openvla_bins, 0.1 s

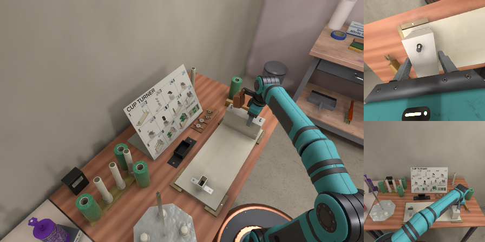R 350 -8 1113, -4 64 77, -58 61 -54, 68. Base. Camera 948, 2 -65 -76

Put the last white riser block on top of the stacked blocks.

128 128 128 128 128 128 157 128 128 128
